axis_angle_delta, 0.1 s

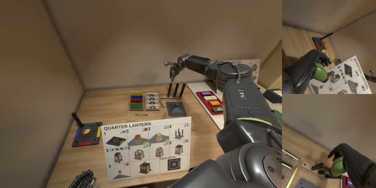R 614 -573 217, 1 0 -100, 89 -45 1, 18, tips 15 24 124, 15 70 125, 6 44 74, -10 40 66, -22 39 60. L 272 99 151, 42 -90 8, -88 -39 26, 26, tips 15 -27 124, 21 -67 125, 4 -67 126, -12 -68 122, -27 -70 109. Base. Camera 96 -40 681, 67 -34 -67, -45 -89 0

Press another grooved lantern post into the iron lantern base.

right position: -0.5 0.0 -1.5; rotation: 0.10 0.18 -0.98 0.6; gripper: 1.8; thumb: 0.0 0.0 0.0; middle: 0.0 0.0 0.0; ring: 0.0 0.0 0.0; little: 0.0 0.0 0.0
left position: 0.0 0.0 0.0; gripper: 2.5; thumb: 0.0 0.0 0.0; index: 0.0 0.0 0.0; middle: 0.0 0.0 0.0; ring: 0.0 0.1 0.0; little: 0.0 0.0 0.0
base: 0.0 0.0 0.0
